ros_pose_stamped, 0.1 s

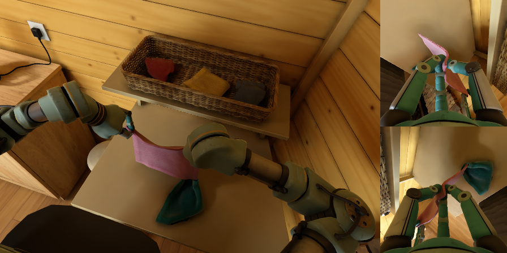R 473 -129 306, 47 17 -87, -88 5 -46, 0, tips 0 -12 146, 5 3 149, -4 1 148. L 473 86 305, 43 -25 -87, 90 5 43, 4, tips 0 9 144, 11 3 150, 8 -6 144. Base. Camera 118 -174 874, 60 13 -79, 29 -95 7
right_pose: {position: {x: 0.4734, y: -0.1286, z: 0.3060}, orientation: {x: -0.682, y: 0.684, z: -0.106, w: 0.234}}
right_gripper: {position: 0.0000}
right_thumb: {thumb_x: 0.0000, thumb_y: -0.0120, thumb_z: 0.1461}
right_index: {index_x: 0.0053, index_y: 0.0030, index_z: 0.1492}
right_middle: {middle_x: -0.0036, middle_y: 0.0007, middle_z: 0.1479}
left_pose: {position: {x: 0.4734, y: 0.0861, z: 0.3051}, orientation: {x: 0.684, y: 0.682, z: 0.066, w: 0.251}}
left_gripper: {position: 0.0039}
left_thumb: {thumb_x: 0.0000, thumb_y: 0.0088, thumb_z: 0.1441}
left_index: {index_x: 0.0109, index_y: 0.0034, index_z: 0.1496}
left_middle: {middle_x: 0.0079, middle_y: -0.0056, middle_z: 0.1442}
base: {forward: 0.0000, left: 0.0000, turn_left: 0.000}

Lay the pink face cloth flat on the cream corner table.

right_pose: {position: {x: 0.4733, y: -0.1284, z: 0.3065}, orientation: {x: -0.683, y: 0.684, z: -0.106, w: 0.233}}
right_gripper: {position: 0.0575}
right_thumb: {thumb_x: 0.0000, thumb_y: 0.0218, thumb_z: 0.1213}
right_index: {index_x: -0.0383, index_y: -0.0222, index_z: 0.0994}
right_middle: {middle_x: 0.0381, middle_y: -0.0221, middle_z: 0.0991}
left_pose: {position: {x: 0.4733, y: 0.0861, z: 0.3055}, orientation: {x: 0.685, y: 0.681, z: 0.066, w: 0.251}}
left_gripper: {position: 0.0556}
left_thumb: {thumb_x: 0.0000, thumb_y: -0.0199, thumb_z: 0.1228}
left_index: {index_x: -0.0380, index_y: 0.0219, index_z: 0.0989}
left_middle: {middle_x: 0.0374, middle_y: 0.0218, middle_z: 0.1019}
base: {forward: 0.0002, left: 0.0000, turn_left: 0.000}
